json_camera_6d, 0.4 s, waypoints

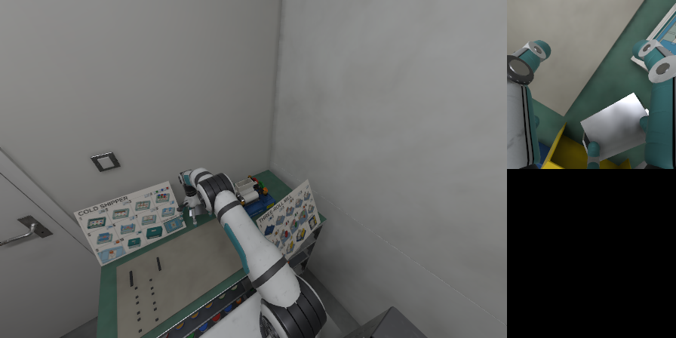R -331 264 988, 3 88 48, -22 -46 86, 145, tips 0 -82 147, 79 -26 147, 44 66 147, -44 66 147, -79 -26 147. Base. Camera 905, 0 -80 -60
{"arm": {"position": [-0.331, 0.264, 0.988], "rotation": [-0.976, 0.129, -0.178, -0.218, -0.462, 0.860], "gripper": 0.145, "thumb": [0.000, -0.082, 0.147], "index": [0.079, -0.026, 0.147], "middle": [0.044, 0.066, 0.147], "ring": [-0.044, 0.066, 0.147], "little": [-0.079, -0.026, 0.147]}, "base": [0.000, 0.000, 0.000]}

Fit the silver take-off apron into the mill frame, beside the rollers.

{"arm": {"position": [-0.324, 0.231, 0.964], "rotation": [-0.976, 0.130, -0.177, -0.218, -0.472, 0.854], "gripper": 0.158, "thumb": [0.000, -0.082, 0.147], "index": [0.078, -0.026, 0.147], "middle": [0.074, 0.071, 0.137], "ring": [-0.074, 0.072, 0.137], "little": [-0.078, -0.026, 0.147]}, "base": [0.000, 0.000, 0.000]}
